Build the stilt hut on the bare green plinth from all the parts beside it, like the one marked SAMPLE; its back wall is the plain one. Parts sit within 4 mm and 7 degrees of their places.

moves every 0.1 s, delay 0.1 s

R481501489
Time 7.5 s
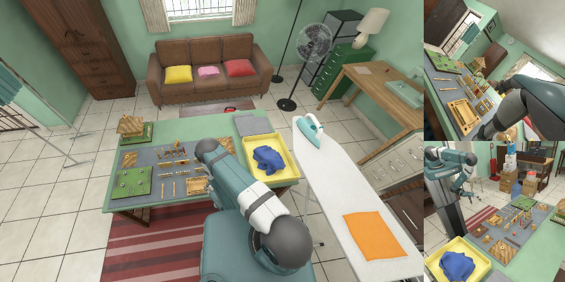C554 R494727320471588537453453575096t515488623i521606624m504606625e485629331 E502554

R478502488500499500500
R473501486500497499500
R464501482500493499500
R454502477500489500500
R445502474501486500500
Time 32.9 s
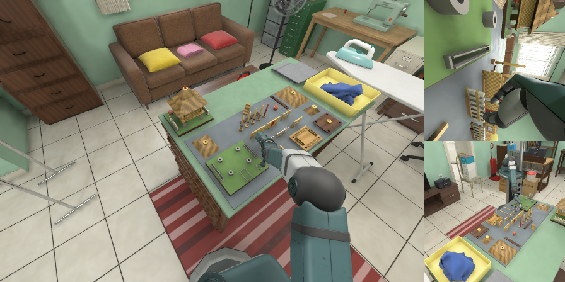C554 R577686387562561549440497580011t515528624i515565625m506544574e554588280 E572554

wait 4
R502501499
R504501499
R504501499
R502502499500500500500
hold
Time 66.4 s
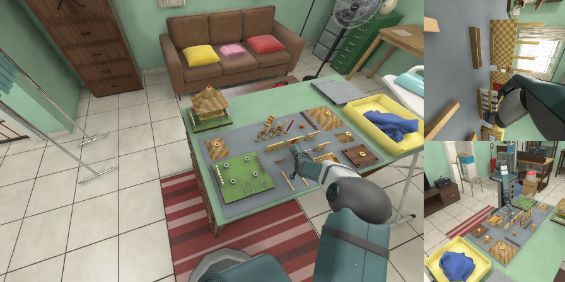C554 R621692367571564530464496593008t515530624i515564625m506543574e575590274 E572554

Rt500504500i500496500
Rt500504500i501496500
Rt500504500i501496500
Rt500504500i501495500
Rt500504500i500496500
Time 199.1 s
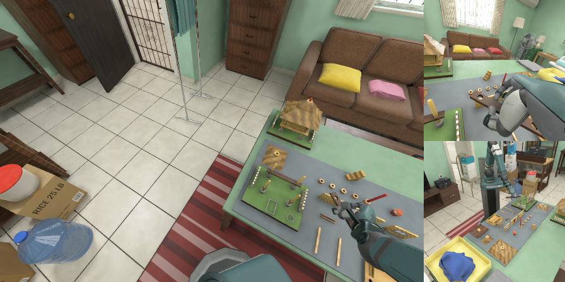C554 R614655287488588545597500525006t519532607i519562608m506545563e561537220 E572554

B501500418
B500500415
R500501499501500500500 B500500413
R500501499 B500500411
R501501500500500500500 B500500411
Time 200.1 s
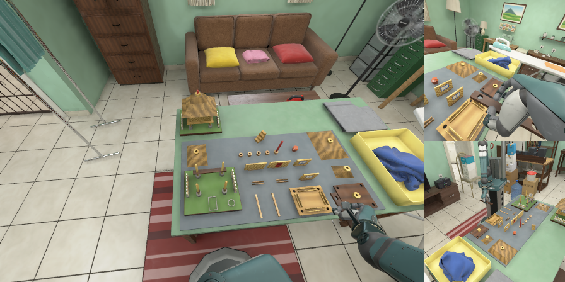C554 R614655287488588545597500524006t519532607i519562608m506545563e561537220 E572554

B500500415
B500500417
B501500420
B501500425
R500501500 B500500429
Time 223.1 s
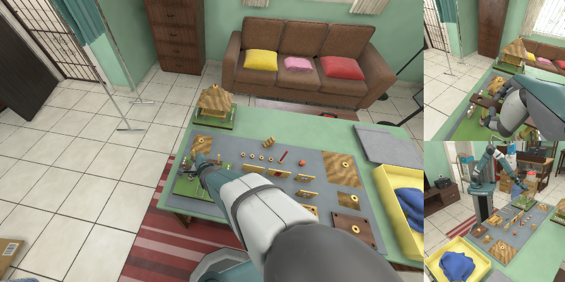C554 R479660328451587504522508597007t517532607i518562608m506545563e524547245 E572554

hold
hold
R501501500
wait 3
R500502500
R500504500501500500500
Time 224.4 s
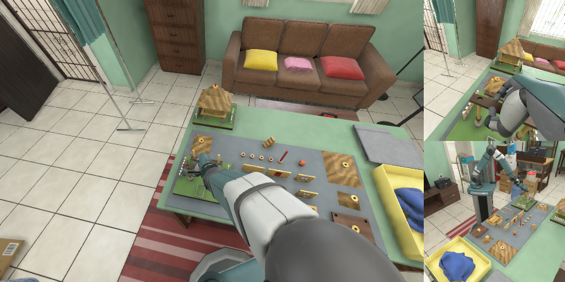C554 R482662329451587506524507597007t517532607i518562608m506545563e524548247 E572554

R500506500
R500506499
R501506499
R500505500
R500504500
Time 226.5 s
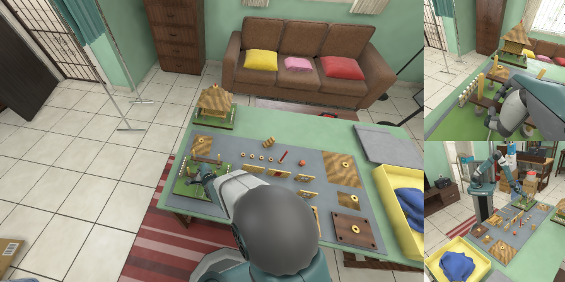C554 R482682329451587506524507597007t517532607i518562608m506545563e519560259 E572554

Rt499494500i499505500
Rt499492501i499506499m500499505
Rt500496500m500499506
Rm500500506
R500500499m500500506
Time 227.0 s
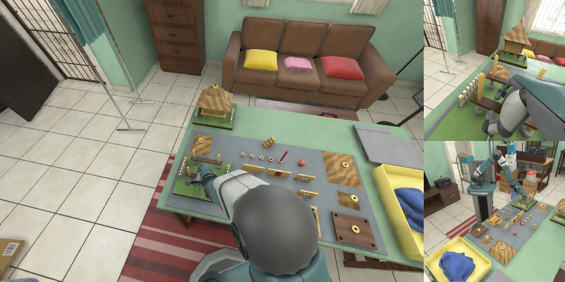C554 R482682329451587506524507597017t516524607i517569608m506544567e519560259 E572554

R500495499m500500505
R500490500m500499504
R500486500i500499500
R500487500
R500492500
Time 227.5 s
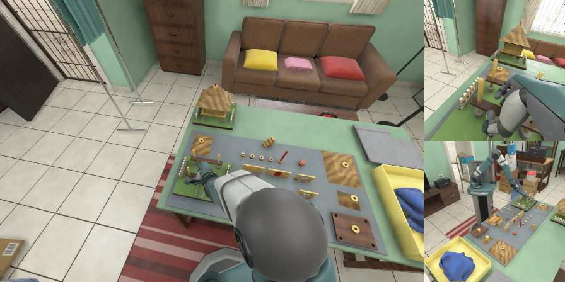C554 R482679329451587506524507597017t517525607i517569607m506543574e520557257 E572554

hold
hold
hold
Rt501500501i500501503
Rt501494508i498509511
Rt501482516i498522517
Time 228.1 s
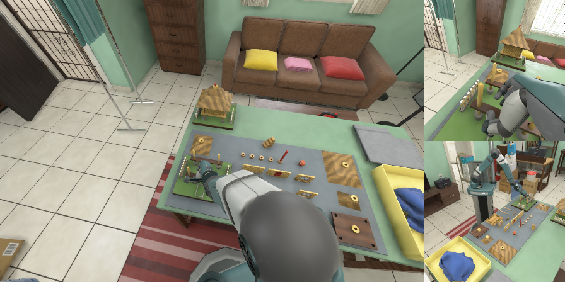C554 R482676329451587506524507597017t517524608i517570610m506543574e520556255 E572554

Rt500471515i499529513
Rt500472508i500523505
Rt499481501
Rt498491499i501506499
hold
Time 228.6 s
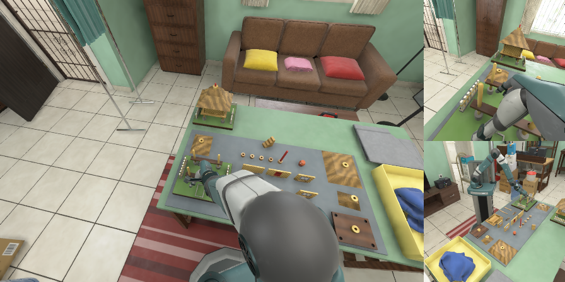C554 R482676329451587506524507597069t516489623i515604624m506543574e520556255 E572554

Ri500502499
hold
R500498500
R501493500
R504484500t500515501i500490500
R511473501501500498500t500516501i500489500
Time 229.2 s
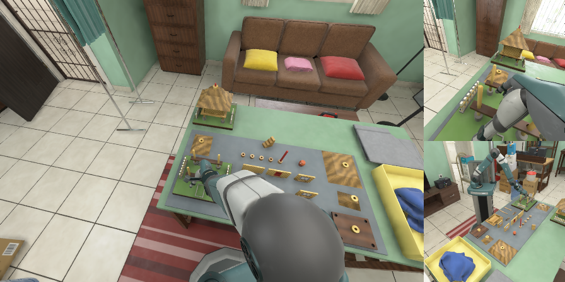C554 R482674329451587506524507597068t516489623i515601625m506543574e521555254 E572554

R521465503502500496500t500514501i500489500
R533464505502500494500t499511500i500490500
R541468507502500492500t499513500i500488500
R547474509502499491500t500512500i500489500
R551481510502499490500t500503500i500498500
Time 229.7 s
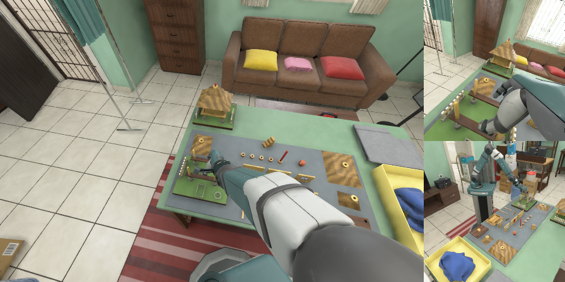C554 R497657331459591509524501597035t515512625i515581626m506543574e529546244 E572554

R554488510502500489500t501513498i501487498m500500498
R556495510501500489500t500499500i500497500m500500501
R557501510501500489500t501513498i501485498m500500499
R557504510501499489500t499497501i499504501m500500501
R557506510500499489500
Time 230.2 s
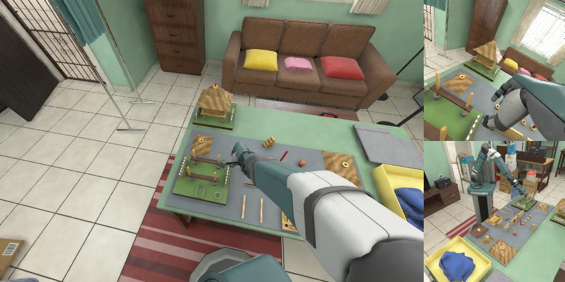C554 R524653336476596511523494597018t516523624i516569625m506543573e538543241 E572554

R557507510500499489500t499494501
R557507510500499489500t500497500i500503500
R557506510499499489500
R557506510498499489500
R557506510498498489500
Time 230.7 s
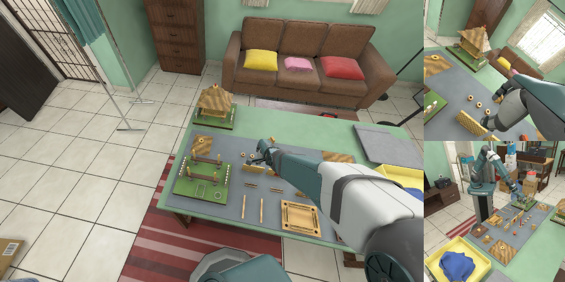C554 R553656342495599510519492598027t515517625i515576626m506543574e546545245 E572554

R557507509498498489500
R556507509498498490500
R556508509498498490500
R556511510498497490500
R555516509497497490500
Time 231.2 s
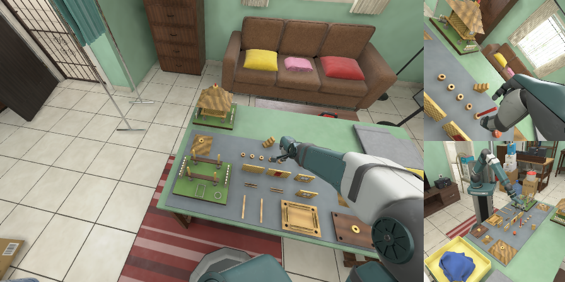C554 R581659347512599506514493599027t515517625i515576626m506543574e556550251 E572554

R553521509497497490500
R551526508497496491500
R548530508497496491500
R545534508497496492500
R540536507497497493500
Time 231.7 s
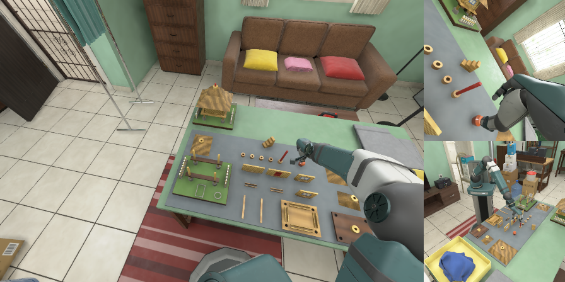C554 R607671351528596501507497600027t515517625i515576626m506543574e567562260 E572554

R531536505498498495500
R519531502499498496500
R509523501500499498500
R503514500
R500508500
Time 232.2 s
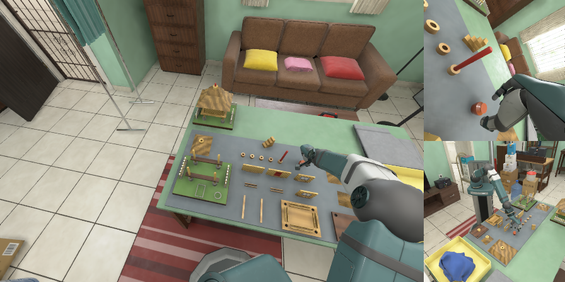C554 R619686353534594498503500600027t515517625i515576626m506543574e575576267 E572554

hold
hold
hold
R499504499
R499509499
R499514499
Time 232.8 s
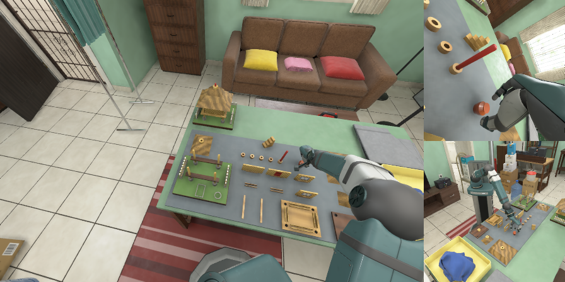C554 R619688353534594499503500600027t515517625i515576626m506543574e576577268 E572554

R500516500
R500514500
R500510500
R500505500
hold
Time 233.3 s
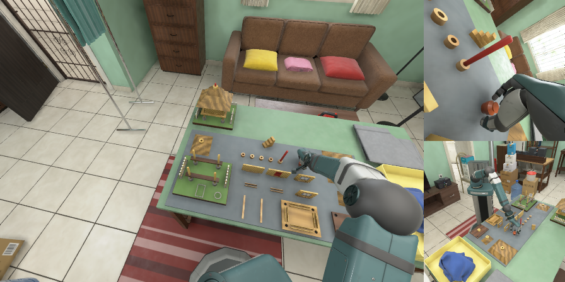C554 R619694353534594499503500600027t515517625i515576626m506543574e576581270 E572554

hold
Rt500506500i500495500
hold
Rt500506500i500495500
Rt500505500i500494500
Rt500505500i500494500
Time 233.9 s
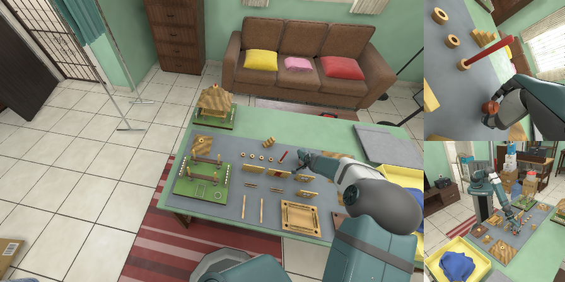C554 R619694353534594499503500600019t515523625i515571626m506543574e576581270 E572554

Rt500505500i500494500
Rt500501499i500498499
Rt501507498i501492498m500500499
Rt501514496i502485496m500500497
Rt501519495i502482495
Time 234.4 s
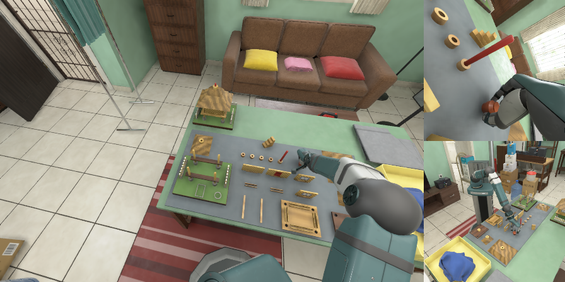C554 R619694353534594499503500600014t515526624i516566625m506543573e576581270 E572554

Rm500500497
Rt502519495m500500497
Ri503482495m500500497
Rm500500497
hold
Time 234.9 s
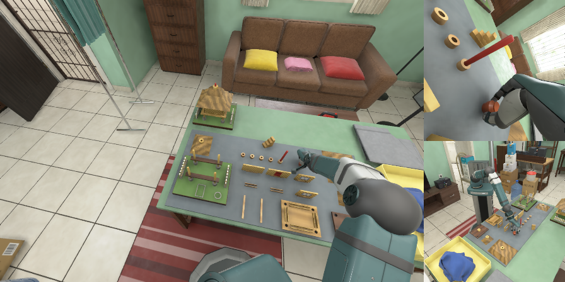C554 R619694353534594499503500600013t515527624i515566626m507543568e576581270 E572554

R500500500i503482494m500500497
R500495500
R499487499m500500497
R494475497500499500500
R486466495500498500500
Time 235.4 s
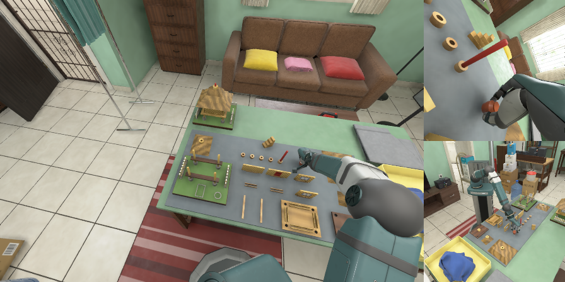C554 R618690353534594499503500600013t515527624i516566626m507543564e576579269 E572554

R475461490500497500500m500501499
R467461487500496500500
R464462486500495500500
R464465486499495500500
R463474485499495501500
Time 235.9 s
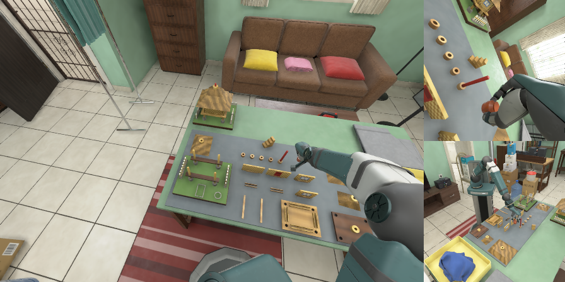C554 R604671347535594502496499600013t515527624i516566626m507544563e568562260 E572554

R461484484499495501500
R455492483500493500500
R449496481500492500500
R446498480499491500500
R445498479499490500500
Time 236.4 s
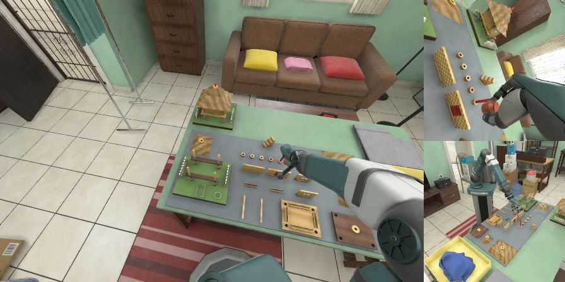C554 R582664338534594506485499599013t515527624i516566626m507544563e557550251 E572554

R445499479499490500500
R445499480500490501500
R444499480500489501500
R444498480499488501500
R444498479499488500500
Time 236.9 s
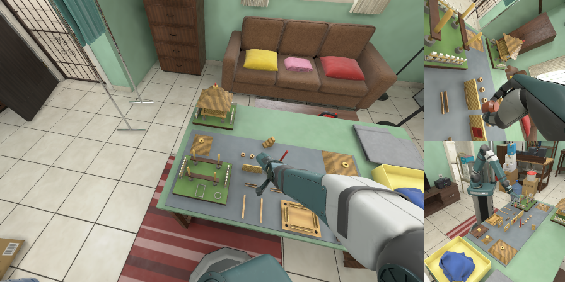C554 R555662328533594512466500594013t515527624i516566626m507544563e547544243 E572554

R444498479500488501500
R443499479500487501500
R443501479499487500500
R445508479499486500500
R447517480500487501500
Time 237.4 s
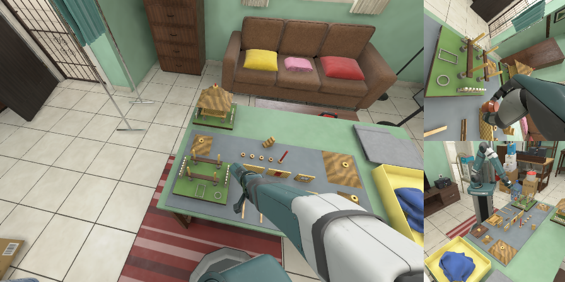C554 R528661317529594518446501584013t515527624i516566626m507544563e538540236 E572554

R452530483500489501500
R459540486500490501500
R470545489499493500500
R480543493500495500500
R489533496
